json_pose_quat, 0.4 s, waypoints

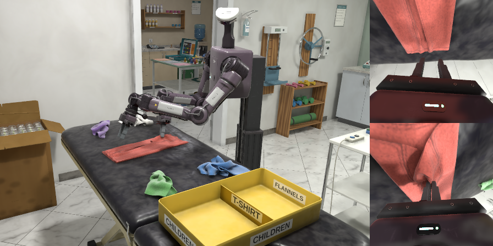R 433 -17 888, 17 46 -87, -36 85 38, 3. L 669 144 955, 41 23 -88, -30 95 10, 34. Base. Camera 641 1848 1576, -17 -94 -31, -98 18 2
{"right": {"position": [0.433, -0.017, 0.888], "rotation": [0.125, -0.159, 0.954, 0.220], "gripper": 0.003}, "left": {"position": [0.669, 0.144, 0.955], "rotation": [0.228, -0.135, 0.961, 0.086], "gripper": 0.034}, "base": [0.000, 0.000, 0.000]}

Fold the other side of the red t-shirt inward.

{"right": {"position": [0.435, -0.020, 0.889], "rotation": [0.123, -0.155, 0.952, 0.233], "gripper": 0.000}, "left": {"position": [0.668, 0.145, 0.955]}}
